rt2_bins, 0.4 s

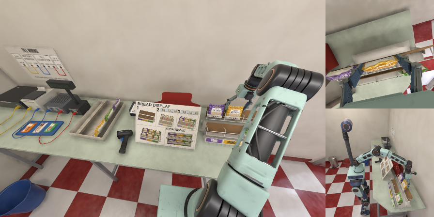R 608 -297 192, 7 0 -100, -2 -100 0, 109. Base. Camera 1 145 726, 71 8 -70, 12 -99 0

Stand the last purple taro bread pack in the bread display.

0 120 129 145 128 128 128 54 128 128 128
